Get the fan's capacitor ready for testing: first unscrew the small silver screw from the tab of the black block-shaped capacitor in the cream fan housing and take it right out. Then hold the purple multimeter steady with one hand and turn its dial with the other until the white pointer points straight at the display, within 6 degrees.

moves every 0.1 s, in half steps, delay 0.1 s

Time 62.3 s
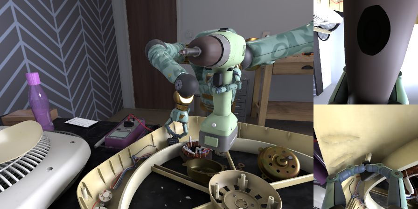C518 R508573388477597500585520452000t500494583i500505584e497507444 L525525340446528421583501444000t500507591i500504595e610499375

Rt500502500
R502494504i500498499
hold
Ri500497498
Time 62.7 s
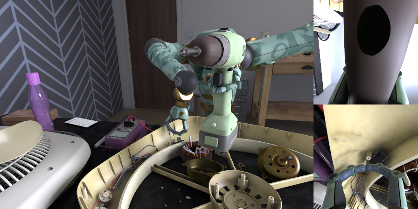C518 R508571388477597500585520452000t500495584i500505584e497507444 L525525340446528421583501444000t500507591i500504595e610499375

Ri500496498
R500494504t500502499i500495497
R498476502t500503498i500494496
R496458498 Li500534452
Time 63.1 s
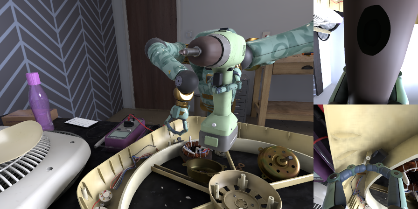C518 R508570388477597500585520452000t500495584i500504584e497506444 L525525340446528421583501444000t500507591i500504595e610499375

R486448491
R475446483t500503498i500495497
R473456483t500504498i500494497
R479468487i500493496
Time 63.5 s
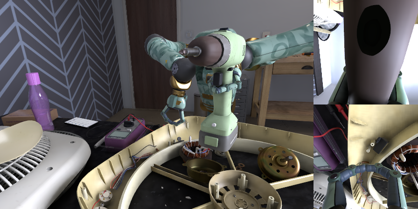C518 R504560384477597500585520452000t500496583i500503583e498503444 L525525340446528421583501444000t500507591i500504595e610499375

R490482494t500505497i500492495
Rt500506496i500491494
Ri500490493
R500498504t500502499i500497498
Ri500497499
Rt500501500i500498499
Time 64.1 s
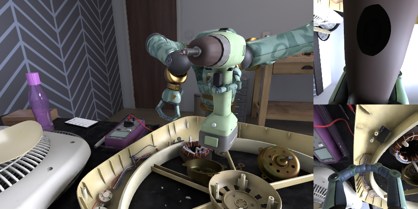C518 R502557383477597500585520452000t500495584i500503584e498502444 L525525340446528421583501444000t500507591i500504595e610499375

Rt500501499
hold
R500496506
hold
R500498504
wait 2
Rt500501500i500498499
Rt500495505i500503504
Rt500482513i500519513
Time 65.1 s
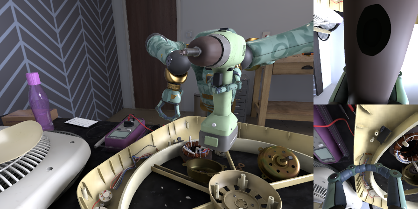C518 R502557383477597500585520452000t500495584i500503584e498502444 L525525340446528421583501444000t500507591i500504595e610499375

Rt500466514i500533514
Rt500461508i500540509
Rt500472501
Ri500519497 Li500533452
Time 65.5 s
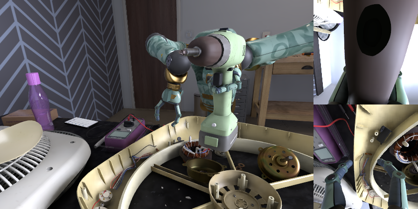C518 R502557383477597500585520452066t500459599i500537600e498502444 L525525340446528421583501444000t500507591i500504595e610499375

Rt500495498 Lt500478480
Lt500479480i500532452
R500494504496498500500t500503499i500496499
R502482500486490499500t500505500i500495500 Li500533452
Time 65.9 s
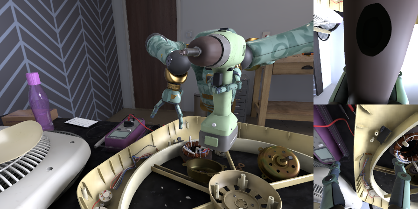C518 R502557383477597499585520452083t500451597i500549597e498502444 L525525340446528421583501444000t500507590i500504595e610499375

R502470494474482495500t500505500i500495500 Lt500478481i500533453
R502466492470480495500t500505500i500495500
R502466492470480495500i500495500
R502466490468478495500t500503500i500495500
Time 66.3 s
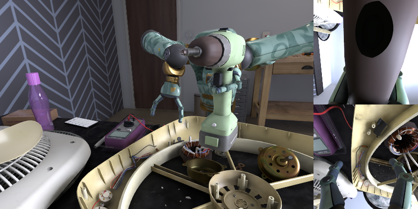C518 R503551380481596479591509460073t500458597i500542597e491498450 L525525340446528421583501444000t500507590i500504595e610499375

R502468490468478495500t500502500i500495500
R502468492470478495500t500502500i500495500
R502466492470480495500t500503500i500495500
R502466490470480495500t500503500i500495500e479502523
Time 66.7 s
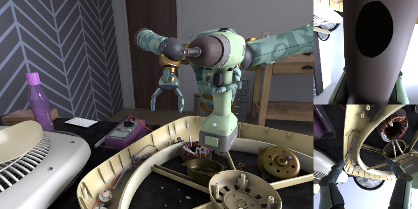C518 R503543377491587451597497477063t500461597i500535597e485497457 L525525340446528421583501444000t500507590i500504595e610499375

R502468490470478495500t500503500i500495500e481506519 Li500533452
R502468490468478495500t500503500i500495500e479508523
R502468492468480493500t500498500i500495500e481514517
R502468492470480493500i500495500 Lt500477482
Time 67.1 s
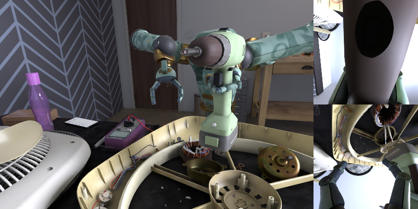C518 R503537374502575434599491493056t500464597i500531597e480497462 L525525340446528421583501444000t500507590i500504595e610499375

R502468490470478495500i500495500
R503468488470478495500i500495500
R503470488470480495500i500495500
R503472486468480495500i500495500
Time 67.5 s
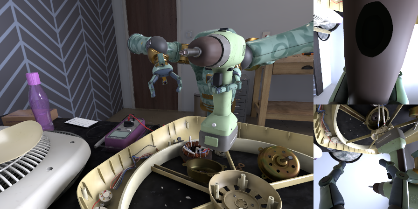C518 R504530370517558420598487511053t500461597i500525597e477502465 L525525340446528421583501444000t500507590i500504595e610499375

R507472484468480495500i500495500
R509474484470478495500i500495500
R511476481470478495500i500495500
R515478479468480495500i500495500
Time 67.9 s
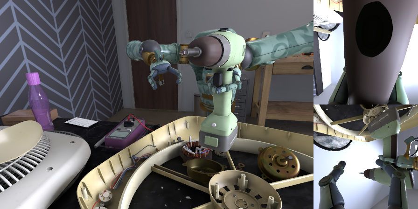C518 R505524365532537413595488530048t500461597i500520597e476512464 L525525340446528421583501444000t500507590i500504595e610499375

R517480479468480495500i500495500
R517482479470478495500i500495500
R517486477470478497500i500495500
R519488477468480497500i500495500
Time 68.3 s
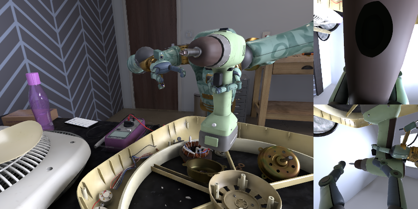C518 R509520360547515413588493547043t500461597i500514597e482528458 L525525340446528421583501444000t500507590i500504595e610499375

R521488475472482497500i500495500
R523486473484490499500i500495500
R525486473494496500500t500504500i500498500
R515488485t500519499i500484492
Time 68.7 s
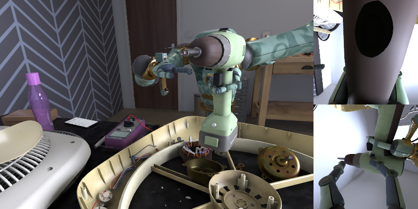C518 R513517353556500417583499556037t500461597i500509597e492532449 L525525340446528421583501444000t500507590i500504595e610499375

Rt500509500i500498500
Rt500506500
Rt500505500
R502498506t500505500
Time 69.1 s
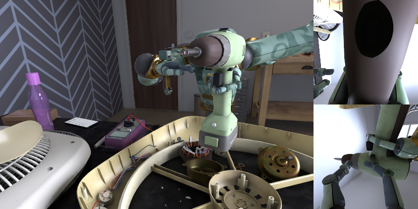C518 R515516351557500418582500557022t500472597i500505596e493532449 L525525340446528421583501444000t500507590i500504595e610499375

Rt500505500
Rt500506500
hold
Rt500506500
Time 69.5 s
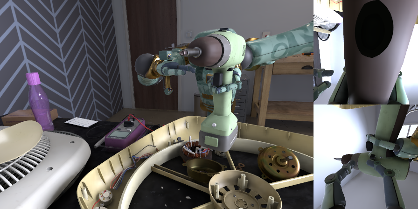C518 R515517351557500418582500557016t500480597i500506597e492532449 L525525340446528421583501444000t500507590i500504595e610499375

Rt500506500
Rt500506500
Rt500506500
Rt500506500
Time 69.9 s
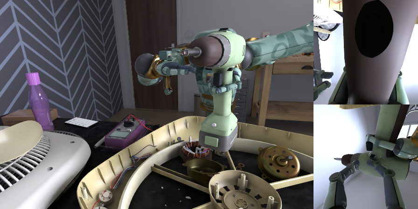C518 R515517351557500418582500557009t500487597i500506597e492532449 L525525340446528421583501444000t500507590i500504595e610499375

Rt500506500
R510496502t500515493i500480488
R520496497t500502500i500499500
R522496495500498500500i500503501
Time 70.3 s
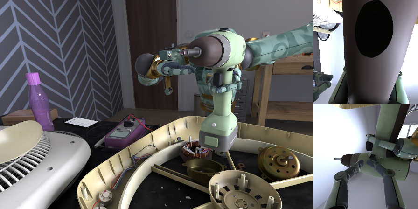C518 R516516351557500418582500557000t500495595i500502595e493532448 L525525340446528421583501444000t500507590i500504595e610499375

R520496495
R516496497498498500500
R512498497
R510498500500500500500
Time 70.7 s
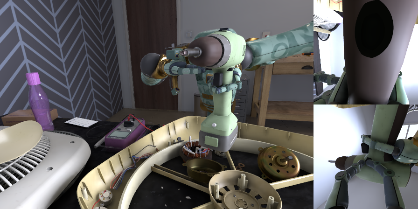C518 R520516349558500419581500558002t500493597i500506596e496531446 L525525340446528421583501444000t500507590i500504595e610499375

R510496500i500501501
R512496499
R512498497i500503502
R514498497i500505503
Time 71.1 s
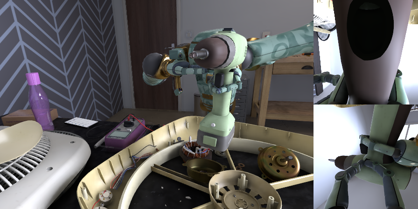C518 R521516347558500419581500558000t500493597i500503595e498531445 L525525340446528421583501444000t500507590i500504595e610499375

R512496499i500505502
R512496499i500504502
R512496499i500505502
R510496502t500501499
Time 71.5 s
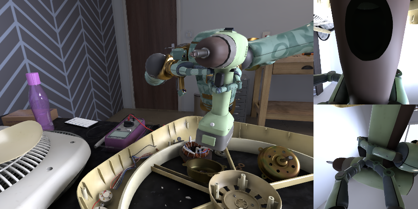C518 R523517346558500419581500558000t500493597i500503596e500530443 L525525340446528421583501444000t500507590i500504595e611499375

R506496504i500507503
R491498514i500508503
R471502525i500509503e479506515
R459506534i500508503e469508523
